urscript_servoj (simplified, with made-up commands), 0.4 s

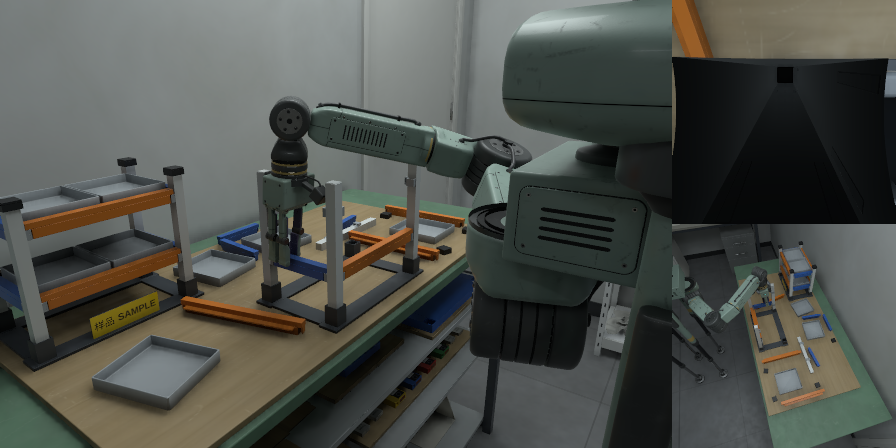R joints 70 102 -73 106 104 -99 40, 687 -117 132, 8 1 -100, 0 -100 -1, 30. Torso joints 613. Base. Camera 102 500 461, 58 -76 -31, -80 -60 -1
servoj([1.2200, 1.7788, -1.2672, 1.8513, 1.8159, -1.7282, 0.6896])
rq_move(191)
set_torso([0.613])
set_base([0.000, 0.000, 0.0000])

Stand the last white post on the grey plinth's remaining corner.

servoj([1.2140, 1.7960, -1.2437, 1.8305, 1.8360, -1.7501, 0.6850])
set_base([0.000, 0.000, -0.0001])
